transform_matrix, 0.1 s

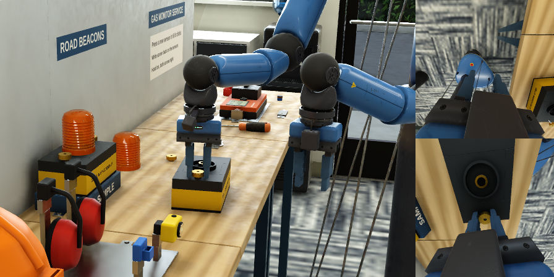R 541 43 939, 0 0 -100, -91 41 0, 26. L 379 264 972, -1 0 -100, 71 -71 0, 43. Base. Camera 1061 1412 1426, -35 -90 -27, -93 36 3
right matrix: -0.407 -0.914 0.000 0.541 -0.914 0.407 0.000 0.043 0.000 -0.001 -1.000 0.939; gripper: 0.026
left matrix: 0.709 0.705 -0.006 0.379 0.705 -0.709 -0.002 0.264 -0.005 -0.003 -1.000 0.972; gripper: 0.043
base: 0.000 0.000 0.000

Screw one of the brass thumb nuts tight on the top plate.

right matrix: -0.420 -0.908 -0.001 0.541 -0.908 0.420 -0.002 0.043 0.002 0.000 -1.000 0.938; gripper: 0.039
left matrix: 0.709 0.705 -0.005 0.379 0.705 -0.709 -0.002 0.264 -0.005 -0.002 -1.000 0.972
